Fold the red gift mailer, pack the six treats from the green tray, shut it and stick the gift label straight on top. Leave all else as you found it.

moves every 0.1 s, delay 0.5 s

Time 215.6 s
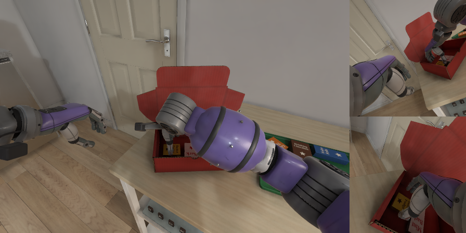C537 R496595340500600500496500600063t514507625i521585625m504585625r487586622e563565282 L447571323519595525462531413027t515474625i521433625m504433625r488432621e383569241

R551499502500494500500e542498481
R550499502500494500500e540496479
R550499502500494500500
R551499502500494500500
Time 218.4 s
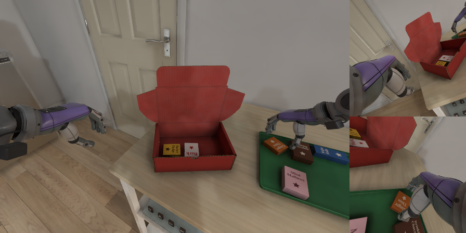C537 R592596345500600500453500588072t515503625i521590625m504590625r487590622e609557253 L447571323519595525462531413027t515474625i521433625m504433625r488432621e383569242

R500500500
hold
Rt500504500i500494500m500495500r500495500
hold
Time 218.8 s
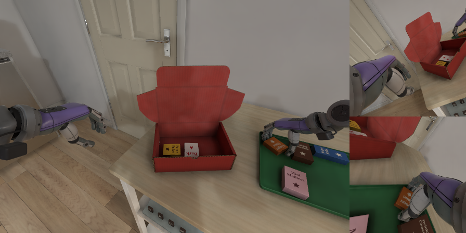C537 R592604346500600500453500588072t515503625i521590625m504590625r487590622e608561252 L447571323519595525462531413027t515474625i521433625m504433625r488432621e383569242

Rt500504500i500495500m500495500r500495500
Rt500504500i500495500m500495500r500495500
Rt500504500i500495500m500495500r500495500
Rt500504500i500495500m500495500r500495500
Rt500499500i499500500m500495500r500495500
Rt500504500i500498500m500499500r500495500
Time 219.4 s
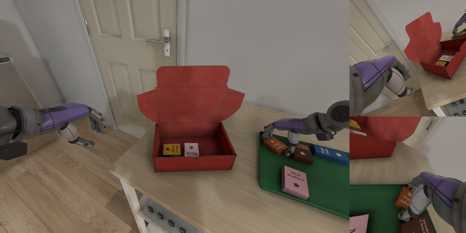C537 R592604346500600500453500589065t515506625i521585625m504586625r487586622e608561252 L447571323519595525462531413027t515474625i521433625m504433625r488432621e383569242

Rt500511500i500496500r500499500
Rt500518498i500492499m500499499r500499500
R500497500m500497499
R500491500i500491499m500495499
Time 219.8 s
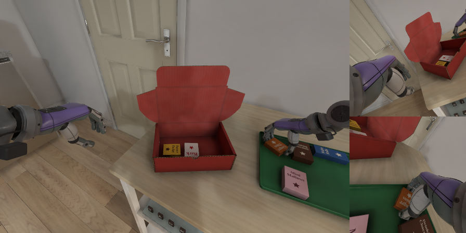C537 R592604346500600500453500589058t515508625i521581625m504581625r487581622e608561252 L447571323519595525462531413027t515474625i521433625m504433625r488432621e383569242

R500478500i500490499m500494499r501497499
R500463500
R490457498500502500500t500515499m500495499e506483501
R472465495500506500500e505487499
